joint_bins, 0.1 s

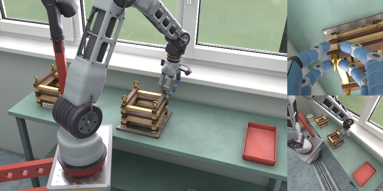R joints -40 21 114 10 47 161, 659 334 871, -10 8 -99, -62 -79 0, 16, tips 19 -16 147, 18 16 147, -18 13 146, -18 -13 146. Torso joints 296. Base. Camera 484 -894 1584, 5 86 -52, 100 -5 0

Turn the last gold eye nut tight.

126 130 122 124 136 94 29 128 128 128 128 128 128 128 127 127 128 129 128 128 128 128 128
